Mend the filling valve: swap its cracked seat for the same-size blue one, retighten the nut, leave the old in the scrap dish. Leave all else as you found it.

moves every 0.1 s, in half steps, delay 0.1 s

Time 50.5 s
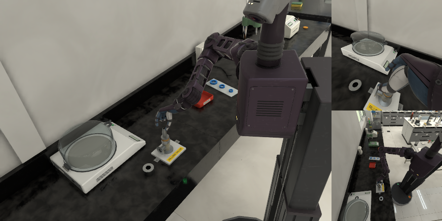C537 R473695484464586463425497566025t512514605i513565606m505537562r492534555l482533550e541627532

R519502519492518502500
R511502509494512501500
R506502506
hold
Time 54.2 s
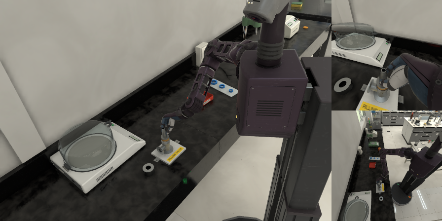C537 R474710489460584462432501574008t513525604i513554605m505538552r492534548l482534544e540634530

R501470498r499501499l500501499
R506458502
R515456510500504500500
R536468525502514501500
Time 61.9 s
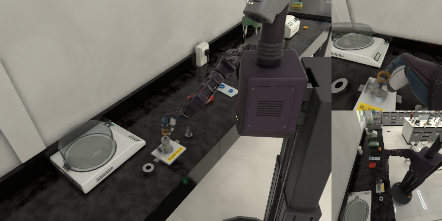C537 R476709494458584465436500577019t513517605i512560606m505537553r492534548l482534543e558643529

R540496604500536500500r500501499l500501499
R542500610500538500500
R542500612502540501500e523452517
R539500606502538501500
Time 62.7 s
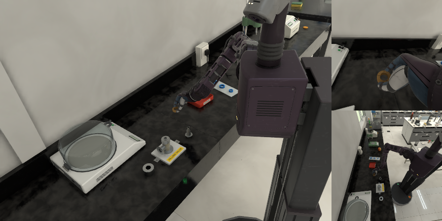C537 R490708534446583487476500597019t513517605i512560606m505537553r491536547l482535542e567628534

hold
hold
hold
hold
hold
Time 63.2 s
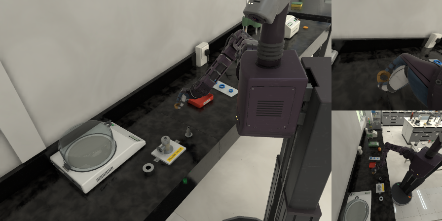C537 R491708538446584490481500598019t513517605i512560606m505537553r491536547l482535542e567627534

hold
hold
R499500497
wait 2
B500499500
B497494500
B492485500
B486475500
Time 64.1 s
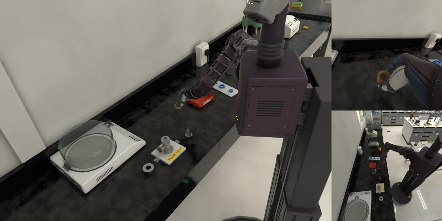C537 R492708539446584490481500598019t513517605i512560606m505537553r491536547l482535542e569628537

B480465500
B476457500
B474451500
B472448500
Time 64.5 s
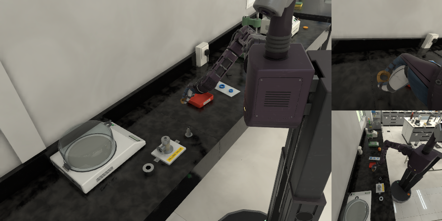C537 R504708553446584490481500598019t513517605i512560606m505537553r491536547l482535542e582628552

B471447500
B472449500
B475454500
B478459500
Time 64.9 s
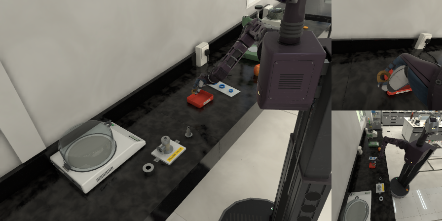C537 R521708573446584489481500598019t513517605i512560606m505537553r491536547l482535542e597628571

B483468500
B488478500
B494489500
Rt500512498
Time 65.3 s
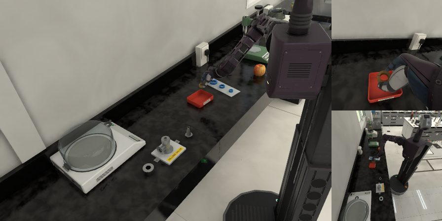C537 R530708584446583489481500598019t513517605i512560606m505537553r491536547l482535542e605628580

hold
hold
hold
hold
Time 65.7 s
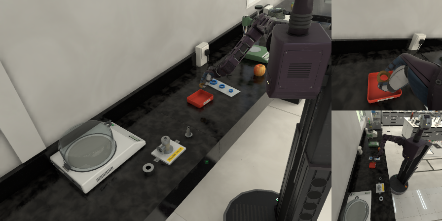C537 R529708583446584490481500598020t512517605i512560606m505537553r491536547l482535542e604628580

hold
hold
hold
hold
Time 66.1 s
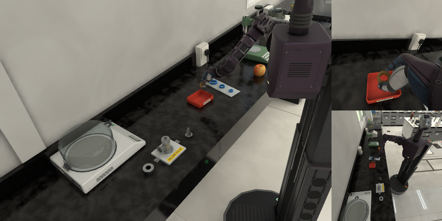C537 R529708584446584490481500598020t512517605i512560606m505537553r491536547l482535542e604628580

hold
R498502499
R496514502
R491530506
R485548512
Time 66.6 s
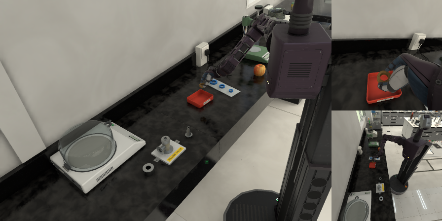C537 R529710584446584490481500598020t512517605i512560606m505537553r491536547l482535542e604630580

R483562515
R480568516
R483570515
R486564510
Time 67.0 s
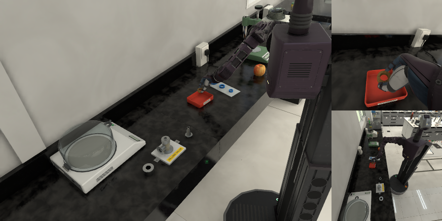C537 R525722587446584489480500598020t512517605i512560606m505537553r491536547l482535542e601641576

R491558506e495560471
R496552502e502558468
R500550500e504554467
R501538498e501540472
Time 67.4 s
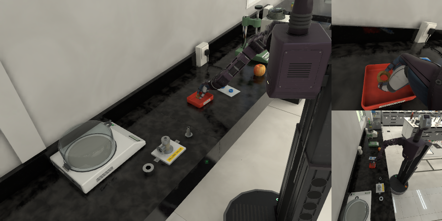C537 R524734589446584489480500598020t512517605i512560606m505537553r491536547l482535542e600652570

R501526498e501528479
R501512498
hold
R499502497
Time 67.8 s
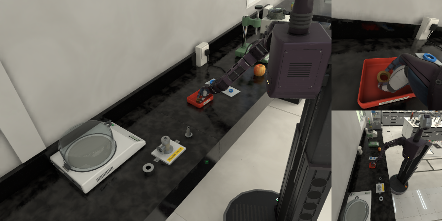C537 R524738589446584489481500598020t513517605i512560606m505537553r491536547l482535542e600656567

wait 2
R499500497t500506499i501493499
Rt499500500i500499500
R498498499t500498500i500502500
R498496499t500496500i500504500e506504499
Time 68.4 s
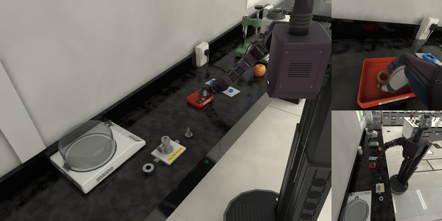C537 R524738589446584489481500598022t513515605i512562606m505537553r491536547l482535542e600656567

R499482497t500490500i500511500m500499502r500500501l500500501e512496503
R499462497t500490500i500511500m500500505r500497503l500498504
R500436500t500494500i500507500m500500505r500499505l500499503
R500420500m500500505r500499503l501498504
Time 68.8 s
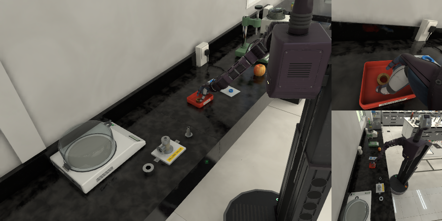C537 R524732589446584490481500598036t513506605i512573606m505537557r491534550l481534545e603652570

R510406506500502500500m500500505r500500502l500500503
R525402513500506500500r500500502
R552424531499514502500m500500503l500500501
R574452545501522503500r500500502l501500501
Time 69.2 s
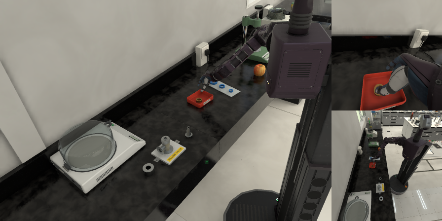C537 R529715592446584492485500599036t513506605i512573606m505537562r491534553l481534548e607636577

R575476546501522503500
R560488536501518503500r500500502
R549496531499514502500l500500501e514472504
R549498531499514502500e525492497
